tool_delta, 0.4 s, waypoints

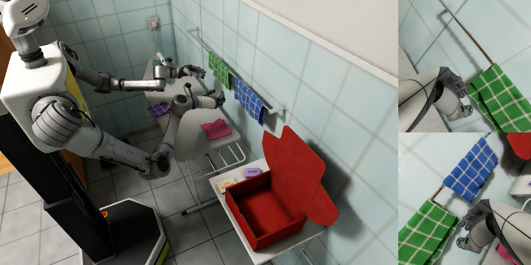R 52 767 1071, 40 20 90, 88 17 -43, 26, tips 15 30 134, 25 71 135, 7 71 135, -11 72 131. L -27 762 1245, 91 18 -38, -35 -18 -92, 26, tips 15 -29 134, 25 -72 136, 7 -72 135, -11 -73 131. Base. Camera 999, -4 70 71, 100 6 0

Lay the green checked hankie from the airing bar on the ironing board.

R516535539499500500501t500500500 L516462530500500500499t500500500i500500500r500500500 B500500500
